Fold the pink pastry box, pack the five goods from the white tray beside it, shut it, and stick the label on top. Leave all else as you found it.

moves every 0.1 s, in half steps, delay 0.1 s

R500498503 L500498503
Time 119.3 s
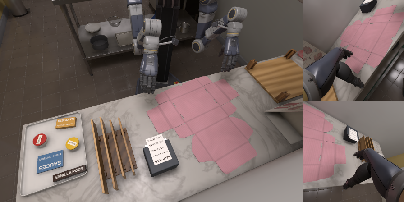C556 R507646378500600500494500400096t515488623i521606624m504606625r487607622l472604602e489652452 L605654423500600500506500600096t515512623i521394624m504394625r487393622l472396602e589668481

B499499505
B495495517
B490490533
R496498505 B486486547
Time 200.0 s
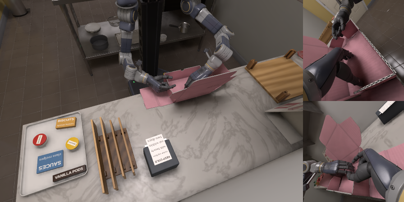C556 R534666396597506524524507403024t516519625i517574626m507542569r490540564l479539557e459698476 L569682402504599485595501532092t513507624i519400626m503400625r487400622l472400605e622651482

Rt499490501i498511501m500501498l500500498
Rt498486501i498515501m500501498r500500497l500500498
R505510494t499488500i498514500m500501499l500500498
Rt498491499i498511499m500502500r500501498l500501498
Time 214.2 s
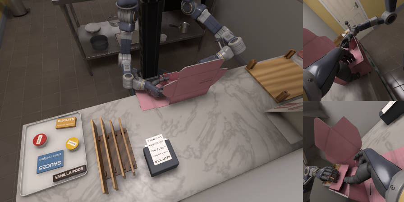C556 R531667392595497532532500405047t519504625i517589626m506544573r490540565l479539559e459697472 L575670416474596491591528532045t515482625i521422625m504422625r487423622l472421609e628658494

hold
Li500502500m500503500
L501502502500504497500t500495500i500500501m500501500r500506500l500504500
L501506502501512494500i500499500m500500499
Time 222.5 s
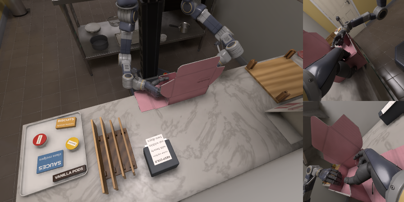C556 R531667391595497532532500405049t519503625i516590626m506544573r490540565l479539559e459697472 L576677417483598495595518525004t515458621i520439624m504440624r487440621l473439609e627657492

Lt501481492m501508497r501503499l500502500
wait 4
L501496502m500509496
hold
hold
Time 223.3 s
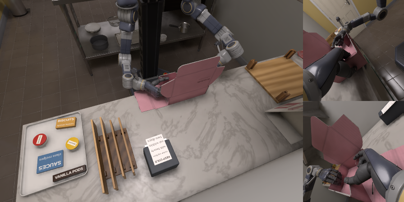C556 R531667391595497532532500405049t519503625i516590626m506544573r490540565l479539559e459697472 L576677417482598495595518525004t515458622i520439625m505440624r488440621l473440609e627657492

hold
L500498503500500493500
L498500501504500485500t501482492i500517493m500509495
L497500500506500481500
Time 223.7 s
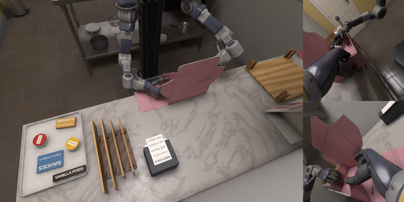C556 R531667391595497532532500405049t519503625i516590626m506544573r490540565l479539559e459697472 L576677417486599496596515525004t515458622i520439625m504440624r488441621l473440609e627656492

R500502503 L497500500505500479500
R496492501 L497502502504500478500e503468483
R486484498 L497504502505500479500
R465484493 L498502501503500488500
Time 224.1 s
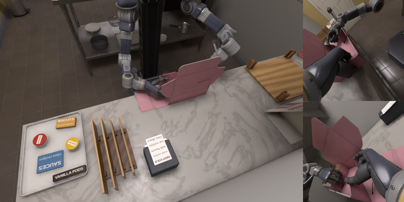C556 R531666391595497532532500405048t517504625i515590626m506544573r490540565l479539559e458697472 L576677417502600500597498525004t515459622i520440624m504441623r488442620l473441609e627650488

R446488487t499499500i500501500m500500501r500500501l500500501
R436490487495498503500e474490481
R434488491490494510500i500501500r500500501
R434488498479488522500
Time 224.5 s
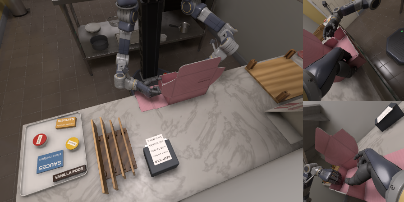C556 R519664389595500533533499405050t515503625i515590626m506544574r490540565l478539559e455696469 L576677417505600501597495525004t515459622i520440624m504441623r488442620l473441609e627648486

R437484508470482534500
R442482515465480540500
R446482517464480543500
R447484518464480543500
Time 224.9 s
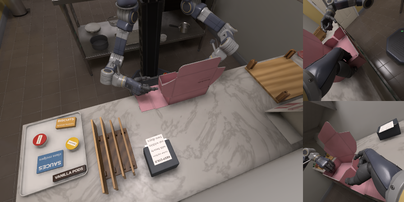C556 R507663390588526540544490411050t515503625i515591626m506544574r490540566l478539560e446690461 L576677417505600501597495525004t515459622i520440624m504441623r488442620l473441609e627648486

R448484517463478541500e451454466
R448484517463478541500
R450484519463480541500
R451484520465480540500 Li500515495m501509496l500501500
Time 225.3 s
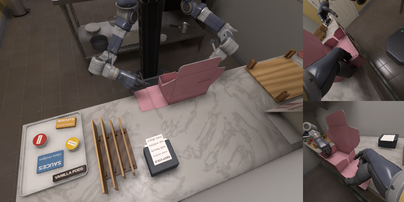C556 R493661394564567539563483425050t515503625i515591626m506544574r490540566l478539560e436680454 L576677417505600501597495525004t515459622i520440624m504441623r488442620l473441609e627648486

R454486521466480539500
R470492514480486524500
R491498504494496509500
hold
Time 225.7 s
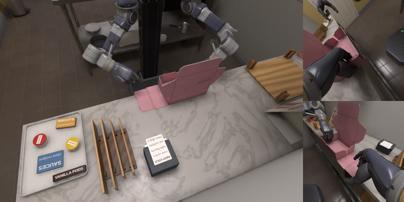C556 R484659397543585530575485435050t515503625i515591626m506544574r490540566l478539560e430673451 L575677416505600501597495525004t515460623i520440625m505441623r488442620l473442609e627648486

R504498502500500500500
R502498503
Rt500498500i501503500m500500504r500500501
Rt500494500i503508500m499503521r500497512l501499504
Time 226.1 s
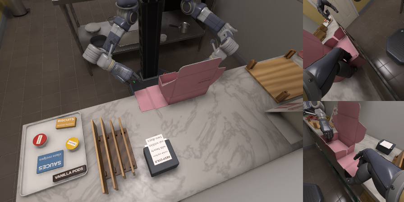C556 R484659397543585530575485436050t515503625i515591626m506544574r490540566l478539560e430673451 L575677416505600501597495525004t515460623i520440625m505441623r488442620l473442609e627648486

Rt500489499i505512499m498524542r498512541l501501526
Rt500488499i505511499m498548544r496539554l497524546
R501498502t500491499m499557528r497565541l492559539 Lt500481492l500501500
Ri502503499m500540509r500549517l492562516
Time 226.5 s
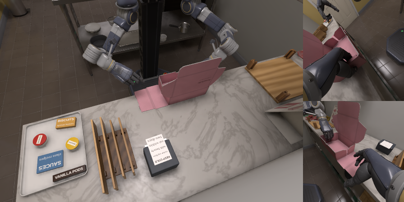C556 R484659397543585530575485436077t515492624i519603625m504565616r488550607l479540587e430673451 L575677416505600501597495525004t515460623i520440625m505441623r488442620l473442609e627648486

Rm500520501r501525500l496538498
Rr501512497l500514495
Rm500502500
Rr500506499 Lt500480491m500510495
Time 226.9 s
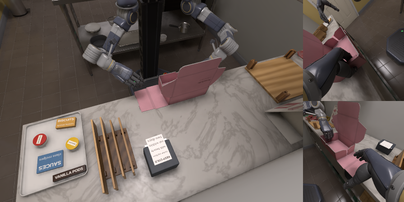C556 R484659396543585530575485436096t515488623i521606624m504606626r488603622l472601604e430673451 L575677416505600501597495525004t515460623i520441624m505442623r488442620l473443609e627648486

R500504507492494503500t500511501i500488501m500493499r500492500l500498501
R496516522473480507500t500517501i500483501m500488499r500488500l500494503
R493528535458468510500t500515501i500485501m500489500r500488500
R494532539452464512500t500513500i500486500m500487500r500488500l500496502e491520536
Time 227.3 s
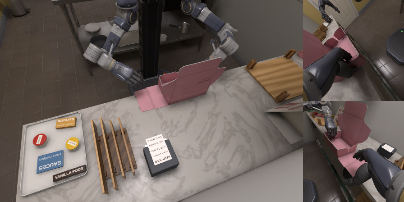C556 R483661398539589525580482442085t515498624i521595625m504600625r488598622l472600605e430675452 L575677416505600501597495525004t515460623i520441624m504442623r488442620l473443609e627648486

R494532539453464514500t500514500i500486500m500488500r500488500l501492503e479514542
R492532540453464514500t500512500m500488500r500488500l501487503e487520544
R492534537452464512500t500505500m500488500r500489500
R493540535451466511500t500503500m500495500r500495500l500493501
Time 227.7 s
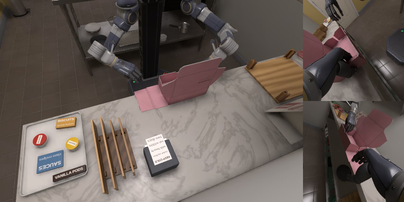C556 R481670406525597496594475479050t515515624i521577625m504583625r488582622l473587609e428679461 L575677416505600501597495525004t515460623i520441624m504442623r488442620l473443609e627648486

R495550531449470507500m500495500r500496500l500495500
R497562524448472503500t500503500i500497500m500501500l500495500
R500574514446474500500t499500500i499500500m500499500l500500499
R505586507444478494500t500503500i500499500m500499500l500499500
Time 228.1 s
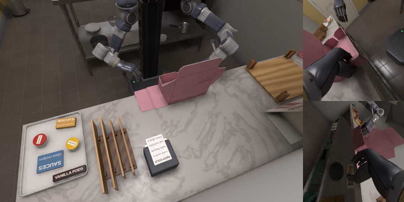C556 R480682411525590465597476510044t515518624i521575625m504578625r488577622l473579609e435690475 L575677416505600501597495525004t515460623i520441624m504442623r488442620l473443609e627648486

R509590496444484491500t500499500i500501500
R515582480450490492500t500499500
R518564463460496492500t500499500
R516534447474506494500
